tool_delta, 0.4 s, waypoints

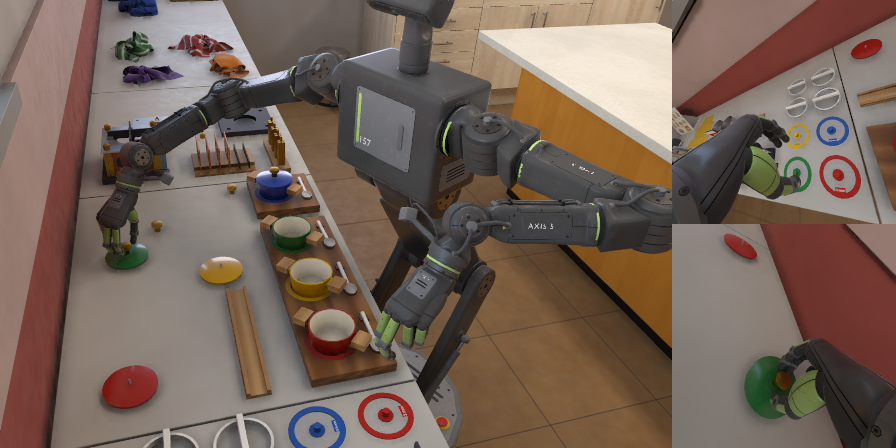R -482 894 1194, 1 100 2, -41 2 -91, 34, tips 15 22 124, 24 71 125, 7 72 125, -10 40 66, -22 39 59. L 139 706 707, 1 100 0, 73 0 68, 52, tips 15 -13 124, 24 -81 126, 6 -80 125, -10 -40 66, -22 -39 60. Base. Camera 936, 2 56 83, 100 -4 0

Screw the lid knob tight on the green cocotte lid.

R500502499498499427501t499500500i500500500m500500500r500500500l500501501 L500500500t500500500m500500500r500500500l500500500 B500500500
